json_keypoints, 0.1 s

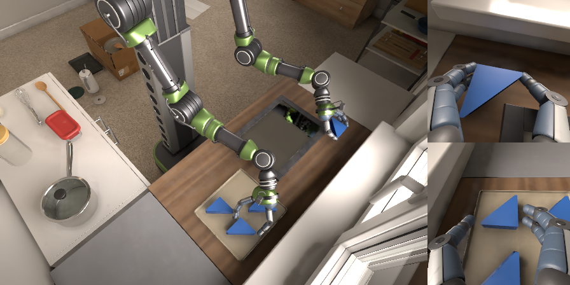R 692 -273 940, 12 -78 -62, -99 -15 0, 83, tips 0 -51 146, 12 49 147, -12 49 147. L 699 307 943, 78 11 -61, 13 -99 0, 71, tips 0 44 145, 12 -44 146, -12 -45 146. Base. Camera 782 -532 1869, -38 37 -85, 69 73 0
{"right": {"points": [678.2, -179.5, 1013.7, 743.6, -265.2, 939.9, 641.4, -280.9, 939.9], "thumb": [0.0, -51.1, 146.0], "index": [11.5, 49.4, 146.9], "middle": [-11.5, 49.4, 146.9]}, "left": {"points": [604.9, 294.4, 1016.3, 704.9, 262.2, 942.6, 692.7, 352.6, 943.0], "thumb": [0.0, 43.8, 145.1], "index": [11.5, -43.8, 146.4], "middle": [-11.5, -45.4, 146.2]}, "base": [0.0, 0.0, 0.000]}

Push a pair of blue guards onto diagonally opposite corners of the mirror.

{"right": {"points": [678.6, -180.6, 987.8, 742.1, -266.5, 913.9, 643.6, -281.6, 914.0], "thumb": [0.0, -48.1, 146.0], "index": [11.5, 46.9, 146.9], "middle": [-11.5, 46.9, 146.9]}, "left": {"points": [605.0, 294.3, 1016.4, 704.0, 269.7, 942.6, 693.8, 345.1, 943.0], "thumb": [0.0, 30.3, 144.0], "index": [11.5, -31.3, 145.5], "middle": [-11.5, -33.5, 145.2]}}
